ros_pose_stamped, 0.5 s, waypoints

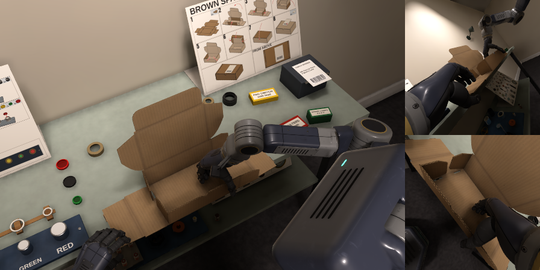R 477 -66 827, -22 -3 -97, 90 39 -21, 86, tips 15 -5 124, 21 98 125, 4 96 124, -12 99 121, -28 98 105. L 442 234 815, 38 -67 -64, -31 56 -77, 36, tips 15 -21 124, 21 -72 125, 4 -73 125, -12 -73 122, -28 -74 109. Base. Camera -47 258 1758, 57 -31 -76, -50 -87 -2
right_pose: {position: {x: 0.4766, y: -0.0658, z: 0.8270}, orientation: {x: -0.549, y: -0.828, z: 0.073, w: 0.085}}
right_gripper: {position: 0.0863}
right_thumb: {thumb_x: 0.0147, thumb_y: -0.0046, thumb_z: 0.1238}
right_index: {index_x: 0.0206, index_y: 0.0978, index_z: 0.1255}
right_middle: {middle_x: 0.0044, middle_y: 0.0957, middle_z: 0.1239}
right_ring: {ring_x: -0.0124, ring_y: 0.0988, ring_z: 0.1210}
right_little: {little_x: -0.0277, little_y: 0.0985, little_z: 0.1054}
left_pose: {position: {x: 0.4423, y: 0.2345, z: 0.8150}, orientation: {x: -0.227, y: 0.876, z: -0.411, w: 0.109}}
left_gripper: {position: 0.0362}
left_thumb: {thumb_x: 0.0152, thumb_y: -0.0211, thumb_z: 0.1244}
left_index: {index_x: 0.0214, index_y: -0.0720, index_z: 0.1254}
left_middle: {middle_x: 0.0038, middle_y: -0.0725, middle_z: 0.1251}
left_ring: {ring_x: -0.0124, ring_y: -0.0731, ring_z: 0.1217}
left_little: {little_x: -0.0277, little_y: -0.0745, little_z: 0.1091}
base: {forward: 0.0000, left: 0.0000, turn_left: 0.000}

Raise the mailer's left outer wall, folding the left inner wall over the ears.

right_pose: {position: {x: 0.4744, y: -0.0675, z: 0.8117}, orientation: {x: -0.547, y: -0.825, z: 0.094, w: 0.105}}
right_gripper: {position: 0.0952}
right_thumb: {thumb_x: 0.0146, thumb_y: -0.0042, thumb_z: 0.1239}
right_index: {index_x: 0.0213, index_y: 0.0988, index_z: 0.1253}
right_middle: {middle_x: 0.0035, middle_y: 0.1177, middle_z: 0.1229}
right_ring: {ring_x: -0.0123, ring_y: 0.0988, ring_z: 0.1210}
right_little: {little_x: -0.0277, little_y: 0.0991, little_z: 0.1054}
left_pose: {position: {x: 0.4692, y: 0.2117, z: 0.8033}, orientation: {x: -0.227, y: 0.878, z: -0.408, w: 0.105}}
left_gripper: {position: 0.0363}
left_thumb: {thumb_x: 0.0163, thumb_y: -0.0206, thumb_z: 0.1247}
left_index: {index_x: 0.0207, index_y: -0.0731, index_z: 0.1254}
left_middle: {middle_x: 0.0038, middle_y: -0.0726, middle_z: 0.1251}
left_ring: {ring_x: -0.0124, ring_y: -0.0730, ring_z: 0.1217}
left_little: {little_x: -0.0277, little_y: -0.0752, little_z: 0.1091}
base: {forward: -0.0002, left: 0.0002, turn_left: 0.000}
